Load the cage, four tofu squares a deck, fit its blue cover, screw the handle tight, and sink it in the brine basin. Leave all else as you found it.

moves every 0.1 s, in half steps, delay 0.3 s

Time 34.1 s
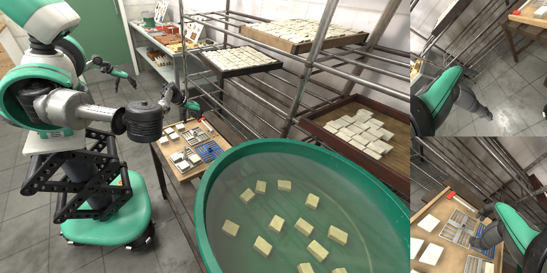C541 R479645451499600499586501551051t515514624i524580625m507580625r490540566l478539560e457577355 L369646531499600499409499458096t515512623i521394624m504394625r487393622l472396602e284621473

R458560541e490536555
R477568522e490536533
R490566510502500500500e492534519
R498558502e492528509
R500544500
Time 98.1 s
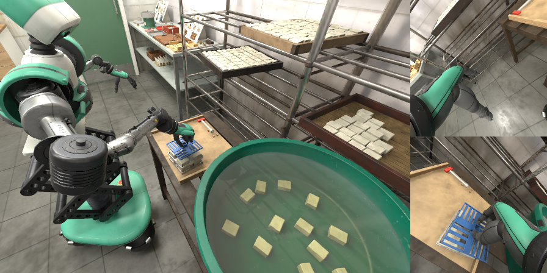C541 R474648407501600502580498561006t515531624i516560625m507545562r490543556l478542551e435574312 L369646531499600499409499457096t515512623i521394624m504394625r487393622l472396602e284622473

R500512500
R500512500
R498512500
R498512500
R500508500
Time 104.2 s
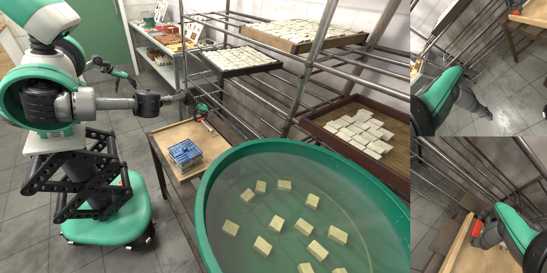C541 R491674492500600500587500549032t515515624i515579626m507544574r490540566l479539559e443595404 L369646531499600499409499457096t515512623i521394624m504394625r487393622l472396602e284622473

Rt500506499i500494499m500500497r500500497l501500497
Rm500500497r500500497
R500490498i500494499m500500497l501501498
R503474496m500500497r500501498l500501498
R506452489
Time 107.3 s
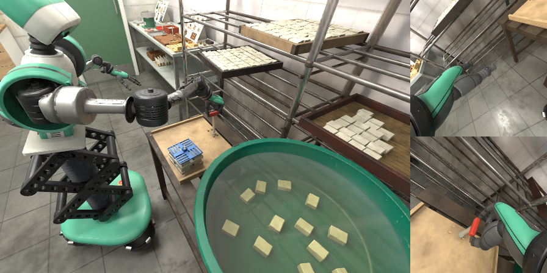C541 R509643459500600500587500549031t515515624i515578625m507544567r490542559l479541554e458577369 L369646531499600499410499457046t577419587i526361603m504353609r484366607l465386595e284622473

Rt501518497i502483497 L518500493500504498500
R500498500t502528494i503473494m500501499l500500499 L537500487501508496500t499499499
R500482500t502529493i503472493m500501498r500501498 L564502475501516494500
R496460497t502529493i503471493m500501497l500501498 L588504466501522494500
R489430484r500501498 L606504459501526492500
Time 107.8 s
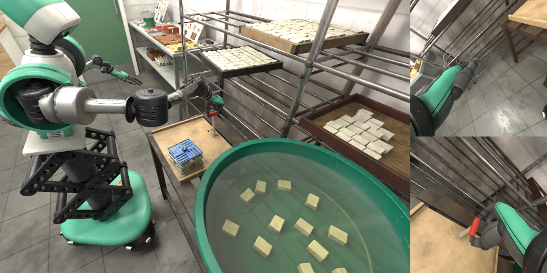C541 R509643459500600500587500549030t515516624i515578625m507544567r490542559l479541554e458577369 L370646530500600499409500458028t556396575i526360601m505347602r482356598l460379588e285622473

R480416466500496500500e500458449 L614502457504526491500
R472428454502480502500m500500499 L617502451505528487500
R465452447501458504500 L618504449503532486500
R456468431501440506500 L614506444503534486500e574522551
R447470415501430506500 L612508438503536486500
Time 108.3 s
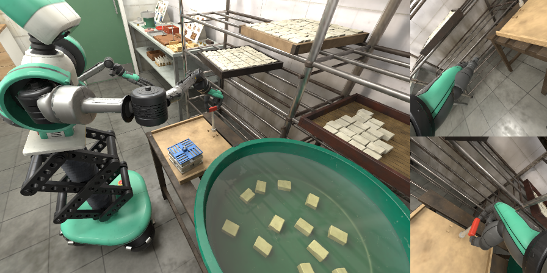C541 R507631456500600500587500550030t515517624i514577625m507545564r490543557l478542552e458572363 L392647523505600500403505475027t555396574i526360601m505347602r482356597l460379588e293626487

R437470401502426509500 L607510429503536484500
R433470394502426509500 L602510424503536484500
R431470391502426509500 L595514416503538484500e576524508
R431470393502426509500 L588516411501538484500e574524496
R434472398502428509500 L581518404501538484500e570522487
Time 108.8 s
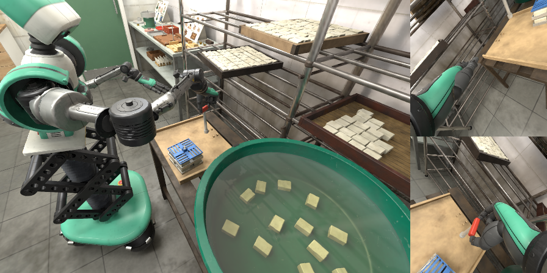C541 R496622438496600500553502584030t515517624i514577625m507545563r490543556l478542551e453570339 L421649508515599500401515505027t555396574i527360601m505347602r482356597l460379588e311630501

R442474410500436508500 L574518398503538484500e566520484
R457486435501454506500 L564522390503538484500e561520479
R475498463501474506500 L556524386501536486500e558518474
R491502484499488504500 L549526383501536486500e553516469
L543526382503536486500
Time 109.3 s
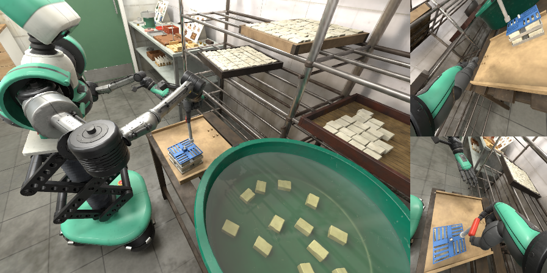C541 R479615412492600498496502600030t515516624i514577625m507545563r490543556l478542551e442572320 L443653486526597497410525536027t555396574i527360601m505347602r482356597l460379588e330635501

L532524386503534486500i500497496
L525520399500530488500
L517516422500522490500
L510510447499516494500
L505504472499508496500
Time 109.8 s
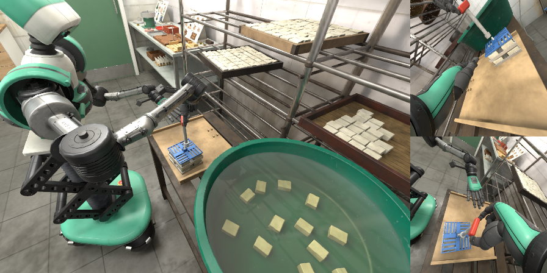C541 R476615407490599497484502599030t515516624i514577625m507545563r490543556l478542551e440572318 L456660458534594490429532563027t555396574i526360601m505347602r482356597l460379588e344639495

hold
hold
hold
hold
R498502502499500506500
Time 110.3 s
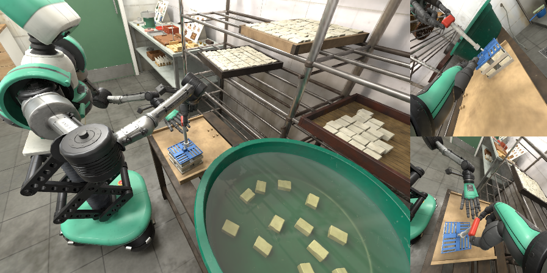C541 R476615407490599496484502599030t515516624i514577625m507545563r490543556l478542551e440572318 L459662446537592486439535571027t555396574i526360601m505347602r482356597l460379588e348640492

R496504501498498510500
R496502501499498508500
R498500500
Rt501530493l500500499
hold
hold
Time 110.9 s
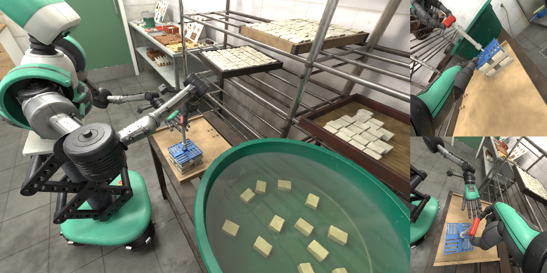C541 R476616408486599496483502599030t515516624i514577625m507545563r490543556l478542551e441572319 L459662446537592486439535570027t555396574i526360601m505347602r482356597l460379588e348640492

R500502500500500502500
R502506500
R502510500502498502500
R502510500
R500512500
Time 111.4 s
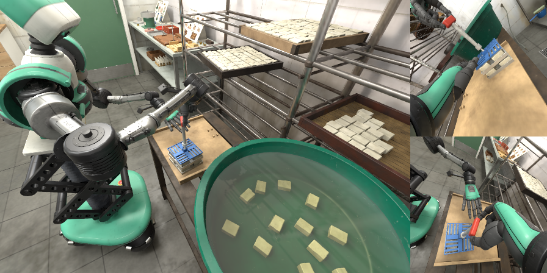C541 R476616408485599495483502599029t514517624i514577625m507545563r490543556l478542551e441572319 L458662446537592486439535570027t555396574i526360601m505347602r482356597l460379588e348640492

R498498500
hold
hold
hold
hold
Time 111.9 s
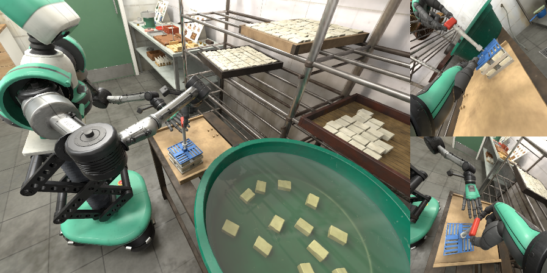C541 R476617408484599496482501598029t514517624i514577625m507545563r490543556l478542551e442573320 L458662446537592486439536570027t555396574i526360601m505347602r482356597l460379588e348640492

hold
R500498498
R500496498
hold
hold
hold
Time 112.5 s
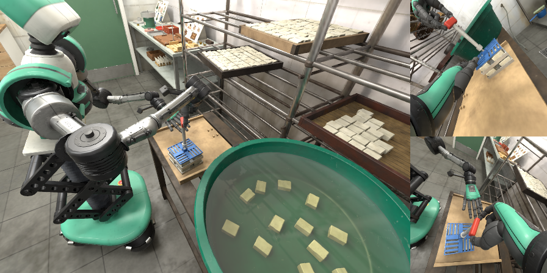C541 R476617407484599496482501598029t514517624i514577625m507545563r490543556l478542551e442573319 L459662446537592486439535570027t555396574i526360601m505347602r482356597l460379588e348640492

R500496502498502502500
R500496502498504502500
R500496502498504502500
hold
Rt503529493
hold
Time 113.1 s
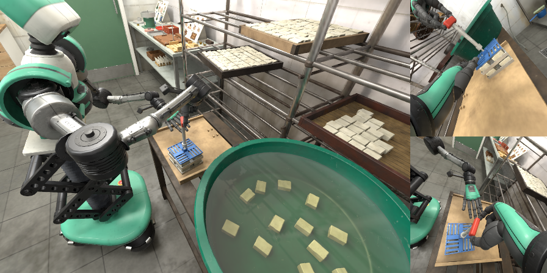C541 R476616408483598495483502599029t514517624i514577625m507545563r490543556l478542551e442573320 L459662446537592486439535570027t555396574i526360601m505347602r482356597l460379588e348640492

hold
R498500500
R498506500
R498510500
R498512500
R498512500
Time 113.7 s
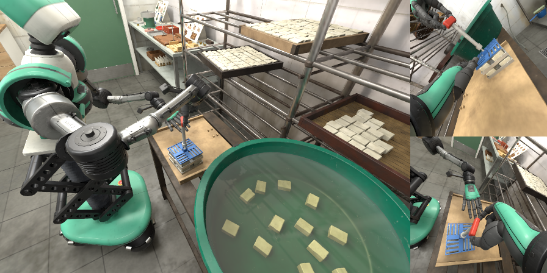C541 R476616408483598495484502599029t514517624i514577625m507545563r490543556l478542551e442573320 L459662446537592486439535570027t555396574i526360601m505347602r482356597l460379588e348640492

R500512500
R500510500
R500498502
hold
hold
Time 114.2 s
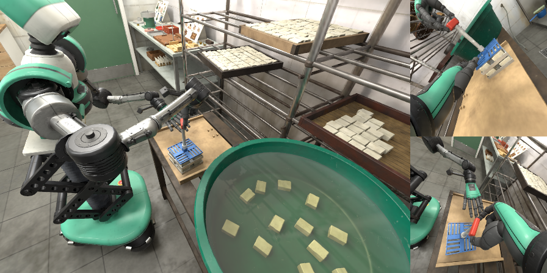C541 R476619407483598495484502599030t514516624i514577625m507545563r490543556l478542551e442573319 L458662446537592486439535571027t555396574i526360601m505347602r482356597l460379588e348640492

hold
hold
hold
Rt502517497i502484497 L509504487
Rt500502500i500499500 L515508474
Rt500499500i500501500 L524512458
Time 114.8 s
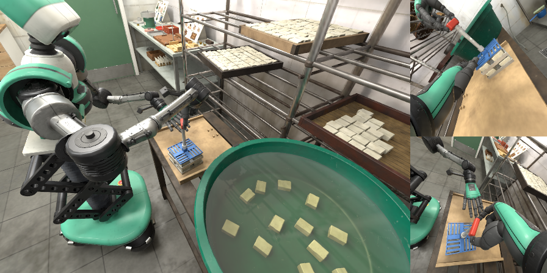C541 R476619407483598495484502599030t514516624i514577625m507545563r490543556l478542551e442573319 L458662446537592486439535570027t555396574i526360601m505347602r482356597l460379588e348640492

Rt500499500i500502500 L529514453
Rt500499500i500502500 L531516445e538496481
Rt500499500i500503500 L530516447e543490498
Rt500493500i500507500m500499504r500498502l500499501 L527518452e542486506
Rt501490499i500509500m500498507r500499504l501498505 L522522459e536488505
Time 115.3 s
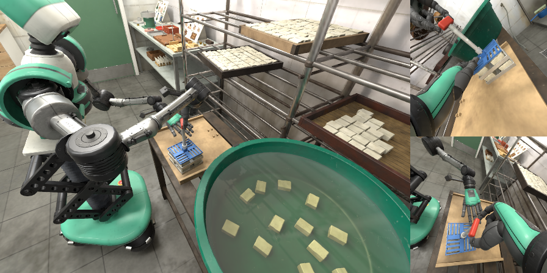C541 R476619408483598495484502599034t514513624i514579625m507545563r490543556l478542551e442573320 L464665437536592486438535570027t555396574i526360601m505347602r482356597l460379588e353640487

Rt501493500m500498507l501499504 L514526468e525488507
R494500499500500498500t501498500m499500506r500499507l501498504 L508528479
R473500501501498492500m499501504r500499505l501498503 L504526491
R452500507505498487500m500501503r500499504l501499503 L500524498i501497496
R451498523505498483500r500500502 L498520502i501498497
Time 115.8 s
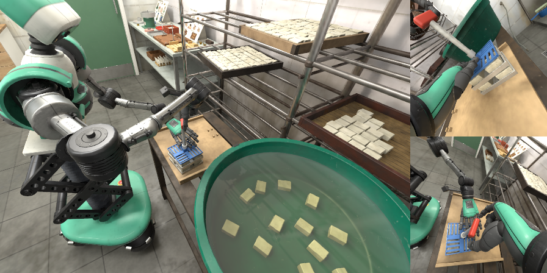C541 R476619408483598495484502599047t514504624i514588625m507543570r490542560l478540555e442573320 L470671427537592486438535571027t555396574i526360601m505347602r482356597l460379588e362638487

R467498536505498483500m500500501l500500501 L498516502i501498497
R486500544505498485500l500500501
R498500544505498487500l500500501 Lt502502502i502500498
R502500541503500493500 Li502500498
R507500538 Lt502502503i502503502
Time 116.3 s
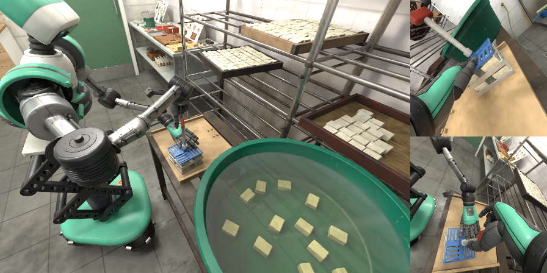C541 R467619413496600498483501598046t515505624i514589625m506544574r490540566l479538558e439573316 L470673426538591484439537570028t554395573i525356596m505347602r482356597l460379588e363637487

R518500532 Li502501498
R530500526 Lt502503503i502503501
R540500514 Lt503503503i502501498
R545500500 Li502500499m500500501
R540500481e500494500 Lm500500501
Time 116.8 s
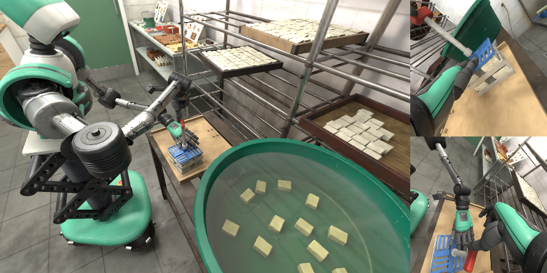C541 R469619422500600500483500598047t516504624i514589625m506544574r490540566l479539559e443574322 L470673426538591484439538570029t555395573i527355595m505347601r482356597l460379588e363637487

R531500467t497500500 Lm500501502
R518500459t497499500 Li501501502
R502502456 Li500501502
R487502459t499497499 Lt502503503i500501502
R474500465t500496499 Li500502502m499501501
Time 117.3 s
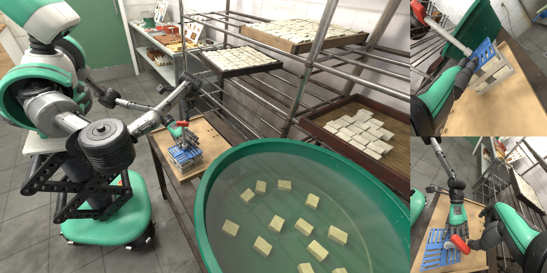C541 R478618420500600500483500598044t515507625i514589625m506544574r490540566l479539559e445573324 L470673426537591484439537570030t555396574i528355593m505345601r482356597l460379588e363637487

R463500479t501496499 Li500502503
R457500492t503497500 Lt502503504
R457500510 Lt501503504i500502503m500502502
R463500523t504500501 Li500502503
R475500536t504501501 Lt503503503i500501501m500503503
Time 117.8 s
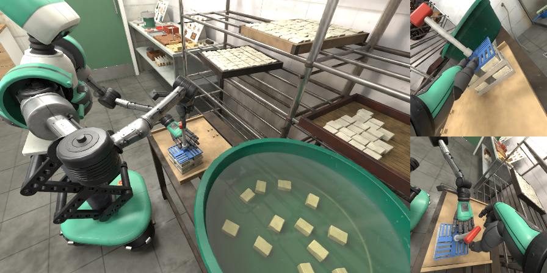C541 R473619412500600500483500598047t512504624i514589625m506544574r490540566l479539559e439573317 L470673426538591484439537570030t555396574i527356595m504346601r482356597l460379588e363637487

R490500543t503503501 Li500501502
R506500546 Lt504503503i500502503
R521502541t501505500 Lt502502503m501502502
R532502526t500505500e523496529 Lt503503503i500503503
R534500513t499505500 Lt502503503
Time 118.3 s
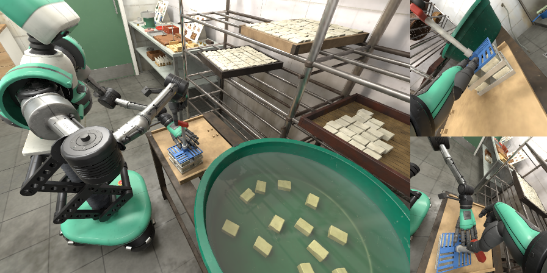C541 R466619419500600500483500598050t516501624i514589625m506544574r490540566l479539559e440574318 L470673426538591484439538570030t555396575i527356595m504347602r482356597l460379588e363637487

R524498503t498503500 Li500503503m501502502
R509500498t497502500 Lt503503502m501502503
Rt496500500 Lt502502502
R501500496 Li500503504m501502502
Rt497498499 Lm501501502
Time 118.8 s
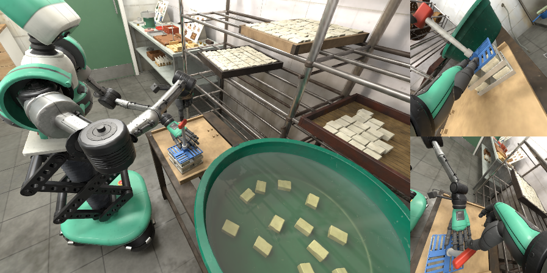C541 R472619423500600500483500598044t518507624i514589625m506544574r490540566l479539559e445573324 L470673426538591484439538570030t555396575i527356596m504347602r482356597l460379587e363638487

Rt497497499 Lm501501501
hold
Rt498496500 Lt502502502m500506505
R513500496t499495500 Lm500500499
R532502492 Li500502502m500499497
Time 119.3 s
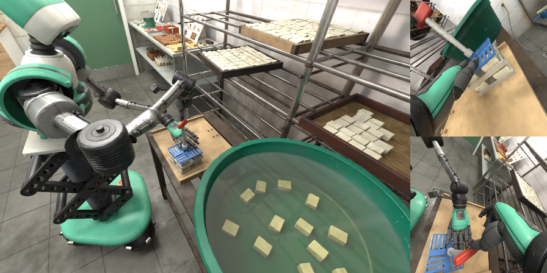C541 R472619423500600500483500598043t515508624i514589625m506544574r490540566l479539559e445573324 L470673426538591484439538570029t555396575i527356597m505348604r482356597l460378587e363638487

R539502479t499495500 Lm501498496l500500499
R534502462t499495500 Li500501501m501498496
R513500452t500495500 Lt501502502m501498496
R491500451 Lm500498496l500500499
R470500464t502497500 Lt503502502m500499496l499497496
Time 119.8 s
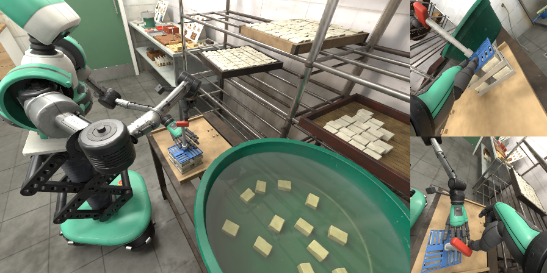C541 R477619420500600500483500598045t515506624i514589625m506544574r490540566l479539559e445574324 L470673426538591484439538570028t555396574i527357597m504349605r482356597l460379588e363638487

R459500478t503498500 Lt504503502m500499496
R454500495 Lm501499496
R455502512t503500500 Lt501502502m500499498l500497496
R464502530t503501500 Lt502502502m500502503
R478500543t503502500 Lt501502502m500502504
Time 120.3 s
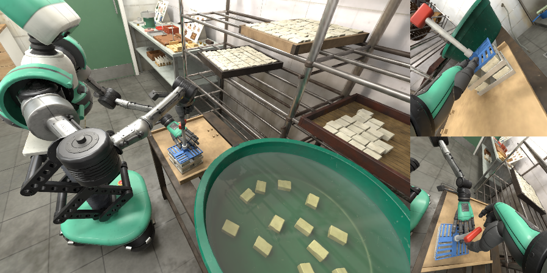C541 R472619411500600500483500598049t515502624i514589625m506544574r490540566l479539559e439574316 L470673426538591484439538570030t555396574i527356596m504347601r482356597l460380589e363638487

R495500548t502504500 Li501503503m500502504
R513500547t501505500e531496539 Lt500501503m500500501
R530500536t500505500 Li501503503
R542500524t500505500 Lt498500503
R548502505t499504500 Lt497501502i501503504
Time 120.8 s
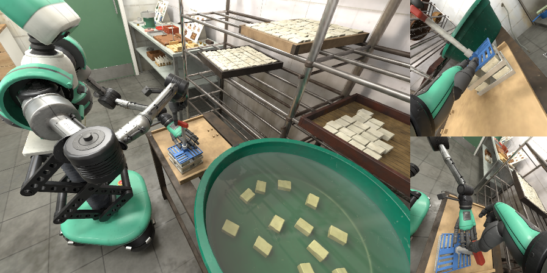C541 R466619420500600500483500598050t518501624i514589625m506544574r490540566l479539559e441574319 L470673426538591484439538570030t554396574i527356596m505347602r482356597l461380588e363638487

R549500487t498503500
R540500469t497500500 Lt498501502
R526502458 Lt499501503
R505502452t497497500 Lt500502503
R489502453t498496500 Lt498501503i501503503m499500501
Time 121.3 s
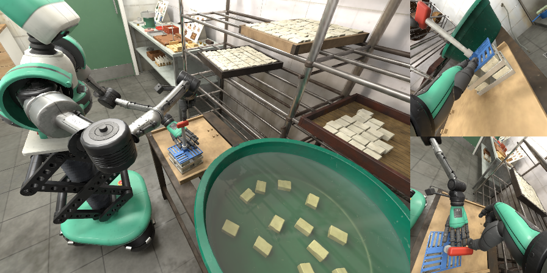C541 R476619422500600500483500599043t519509624i514589625m506544574r490540566l479539559e446574325 L470673426538591484439538570029t553396574i527356596m504346602r482356597l461379588e363637487

R470500464t500495500
R460500476 Li501504504m500501501
R454500495t503496500 Lm500503503
R455502512 Lm501502502
R463502532 Lm501500499
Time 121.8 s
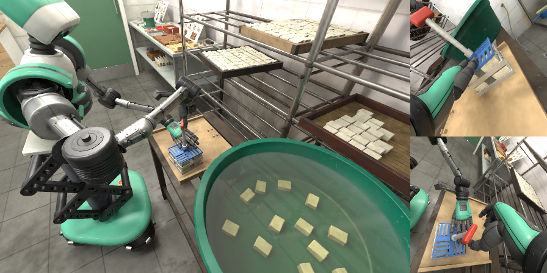C541 R475619412500600500483500598045t514506624i514589625m506544574r490540566l479539559e440574318 L470673426538591484439538570029t553395574i527356596m504346602r482356597l461379588e363637487

R476500542t503501500
R495500548t502503501e527496530
R514500545t501504501
R532500537t500505501
R542500524 Li502504505m500500501
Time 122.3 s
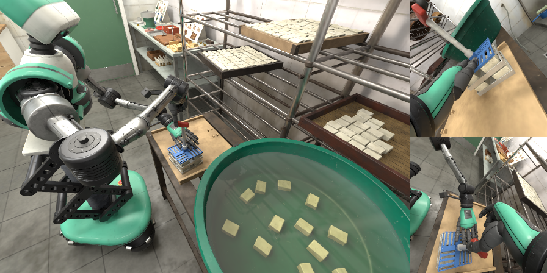C541 R466619417500600500483500598050t517501624i514589625m506544574r490540566l479539559e440574317 L470673426538591484439538570029t553395574i526356596m504347601r482356597l461379588e363637487

R548500505t499504500
R547502487t498503500
R538502471 Li502504504
R526502458t497499499 Lt498501502
R507502452t497497499
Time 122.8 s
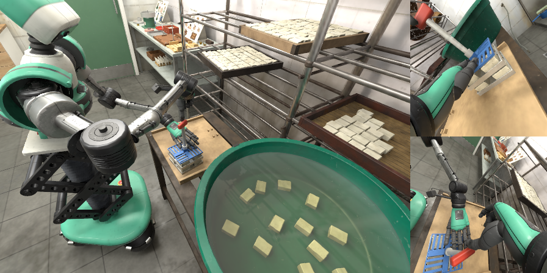C541 R474619423500600500483500599044t520507625i514589625m506544574r490540566l479539559e446574325 L470673426538591484439538570029t553395574i527356597m505346602r482356597l461379588e363637487

R489502453t498495499
R470500464t500494500 Lt499501502i501504505m500500499
R460500476
R454500495t502496500 Lm500501500
R455500512t503498500 Li501503503m500500501
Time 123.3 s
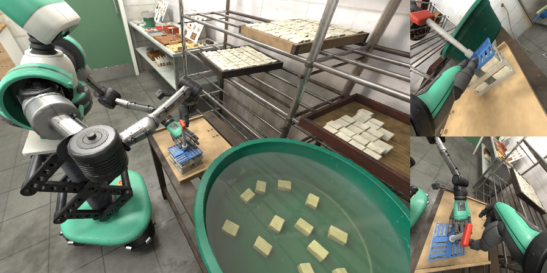C541 R477620413500600500483500598043t515508624i514589625m506544574r490540566l479539559e442574320 L470673426538591484439538570029t553396574i527356596m505346602r482356597l461379588e363637487

R464500530t504500500
R478502543e520496522
R495502546t502503500 Li501505504
R511500541t501504500
R516500523t500505501
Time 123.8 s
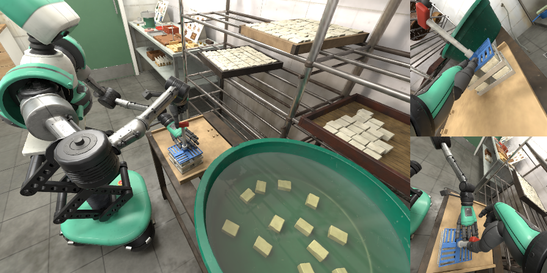C541 R467620415500600500483500598050t516501624i514589625m506544574r490540566l479539559e438574316 L470673426538591484439538570029t553395574i527356596m505346602r482356597l461379588e363637487

R513500507t500505501 Li501505505
Rt499505501
Rt498505500
Ll500500499
Rt497503500
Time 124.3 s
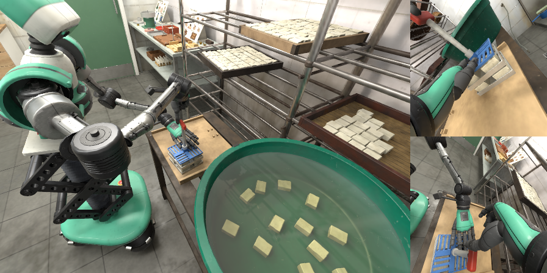C541 R468620421500600500483500598047t520504625i514589625m506544574r490540566l479539559e443574321 L470673426538591484439537570029t553396574i527357597m505346602r482356597l461379587e363637487

hold
Li502504505l499497496
R500500498500496500500t497501500 L497514504
R495500485500486500500 L497520504503500505500i501505506l499497496
R492500466500476500500 L498528502501500504500t499501503i501504505
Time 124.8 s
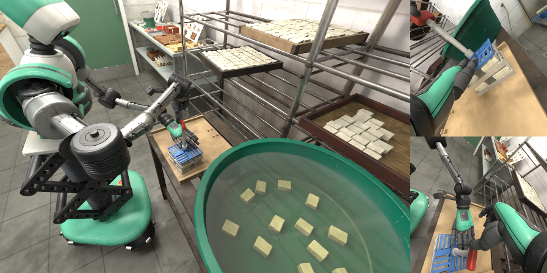C541 R468620421500600500483500599045t519506625i514589625m506544574r490540566l479539559e443574321 L470673426538591484439537570029t553396574i527357597m505346602r482356597l461381589e363637487

R494500444500470500500 L498534502501500506500i501504505m500501501
R503500433500470500500t499498500 L496538501503498507500m500501501
R520502439 L497542504504498509500t499502504i501504505m500501500
R535502458500492502500 L497546504
R539502485 Lt499503505i502504505
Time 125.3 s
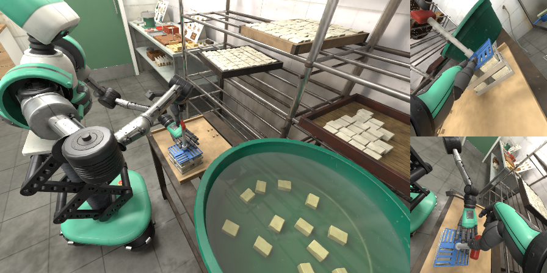C541 R466620413501600500467500594044t516507625i514589625m506544574r490540566l479539559e441574318 L470674425537591480439540568029t552394573i527356596m505346601r482356597l461380588e363637487

R535502507 L497544506
R522502512 L497542506511500506500i501506506
R511502506 Lt499504506i501506507
Lt499504507i501505506m500502503
Ri501499500 Li501506507
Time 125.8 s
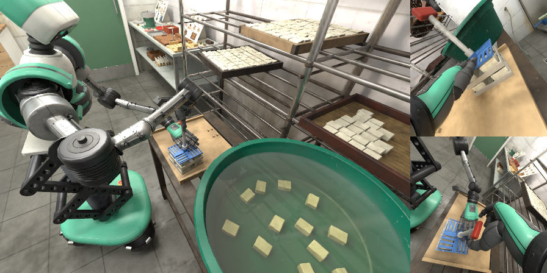C541 R473620407500600500461500592046t515506625i514589625m506544574r490540566l479539559e439575317 L470675425536591478438541567029t551394572i527354595m504345599r482356597l461380588e363637487

Rt500504500i501495500 Lt500504507i501506506
Ri500494500 Lm500503504
Ri500494500 Lt500504507i501506506m500504504
Rt500503500i500495500 Li501508508m500504505
Rt499503500i500495500
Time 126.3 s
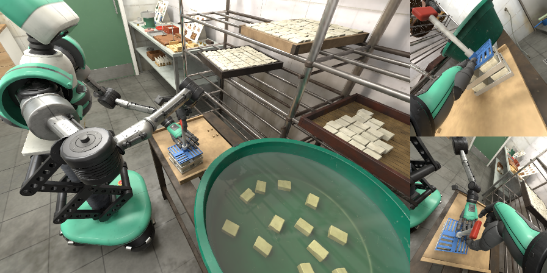C541 R473620408500600500461500592042t516507625i515585625m506544574r490540566l479539559e440575318 L470675425536591478438541567029t550394573i527355595m504345600r482356597l461380588e363637487

Rt500503500i500495500 Lt499505507m500504505
Rt500503500i500495500 Li501508508m500504504
Rt500498500i500495500 Li501508508
Rt500498500i500495500 Lt499504507i501508509m500504504
Rt500510499i501491499 Lt500504507i501508509
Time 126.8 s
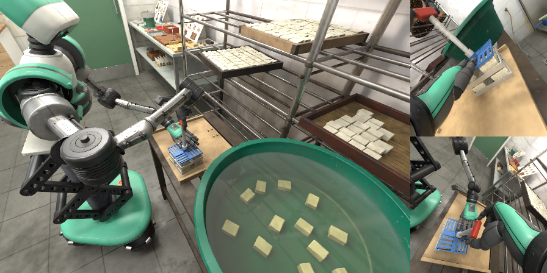C541 R473620407500600500461500592035t515511625i515577625m506544574r490540566l479539559e440575318 L470675425536590477438541566028t550394574i527356596m504346601r482356597l461379588e363637487

Rt502528496i503476494m500500497r500500497l500501498
Rt503542489i505463486l501501497 Lt499504507i501508508
Rt503542487i505461484m500500497r500500497
Rt503544486i505459482m500500497r500500497l501501498
Rt504543486m500500497l500500498
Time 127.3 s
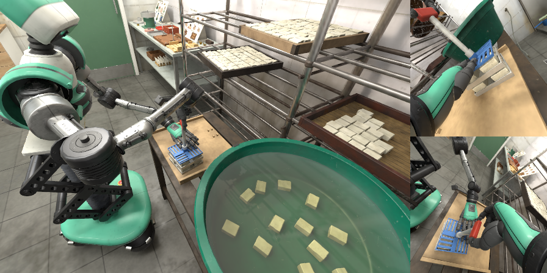C541 R473620408501600500461500592031t515513625i516574625m506544572r490541564l478539558e440575318 L470675425536590477438542566028t550395574i527356597m504346602r482356597l461379588e363637487

Ri504458482m500500497r500500497l500500498
Rm500500497r500500497l500500498
R504502501500504500500 Li501508508m501504504
R504502501500516500500m500500497r500501497l500501498 Lt499504506
R504502501500534500500 Lm501504505
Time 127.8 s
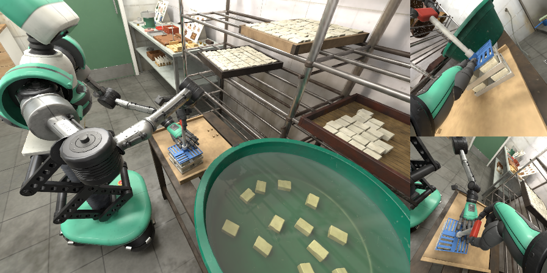C541 R473620407500600500462500592030t515514625i516574625m506544568r490540560l479540554e440575318 L470675424536590477438542566028t550395574i527356597m504347602r482356597l460379588e363637487

R504502501500556500500
R504502501500572500500t507543486m500501498r500501499l500501499
R504502501500582500500 Lt499503506
R504502501500584500500
R504502501502586500500t509542486i505459483r499501499 Lt500503506
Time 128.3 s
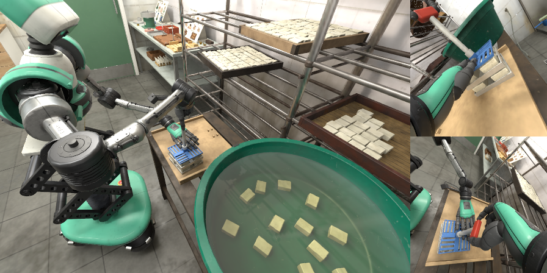C541 R473620407501600500489500599030t513514624i517574625m506544564r490541557l478541552e437574314 L470675424536590477438542566028t549395574i527357597m504347602r482356597l460379588e363637487

R504502501502582500500 Lm500504504
R506502499500570500500
R506502499500554500500 Lt498503505
R506502499500546500500e509494506 Lt502505506
R506502499498540502500 Lt503505506
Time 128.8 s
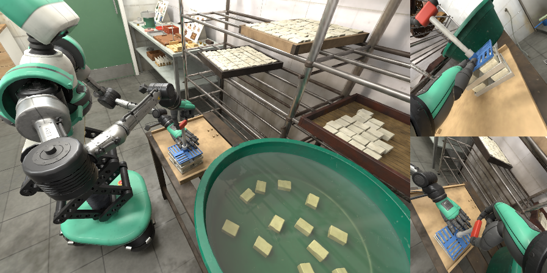C541 R474620408501600501556499583030t513515624i515575625m506545563r490543556l478542551e430573308 L470675424536590477438542566027t550394575i527357597m504347602r482356597l460379588e363637487

R506502499498532502500
R504502499498522500500 L497546507l500500499
R505502497500516500500 Lt503506506
R505502497500516500500 Lt504506506
R504502499500516500500 Lt503505506l499497496
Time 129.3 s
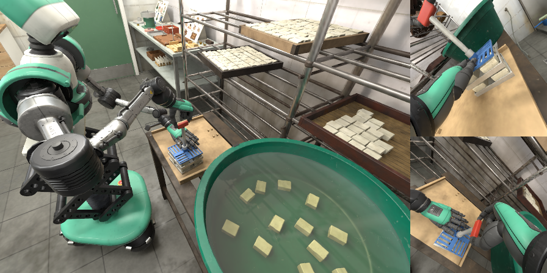C541 R474620408500600500580500560030t514515624i515575625m506545563r489543556l478542551e433572310 L470675425536590477438541566027t550394574i527357597m505347602r482356597l460379587e363638487

R504502499498516500500t509541487 Lt502504506
R504502499500516502500 Lt501504506i499507508
R505502497500516502500 Lm499503504
R505502497500516500500
R502502498498516500500 Li499507507
